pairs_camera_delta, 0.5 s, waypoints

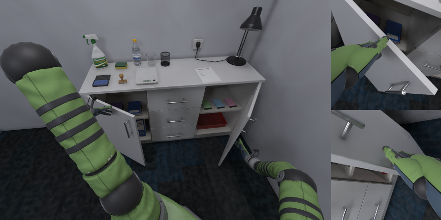R 457 257 1068, -78 -28 56, 60 -7 80, 32, tips 63 122 85, 27 162 112, 5 175 118. L -302 63 880, 72 52 46, 40 23 -89, 31, tips 62 -122 85, 27 -162 113, 4 -174 119. Camera 1446, 0 -70 -71

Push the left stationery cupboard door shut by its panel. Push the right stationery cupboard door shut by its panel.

R: position x=-69 y=-34 z=+42 rotation rx=-1.6 ry=+1.8 rz=-1.6 grip=-1 index index_x=+0 index_y=+0 index_z=+0 middle middle_x=+0 middle_y=-1 middle_z=+1 | L: position x=+28 y=-50 z=+64 rotation rx=+3.9 ry=+1.0 rz=+7.6 grip=+1 thumb thumb_x=+0 thumb_y=+0 thumb_z=+0 index index_x=+0 index_y=+0 index_z=-1
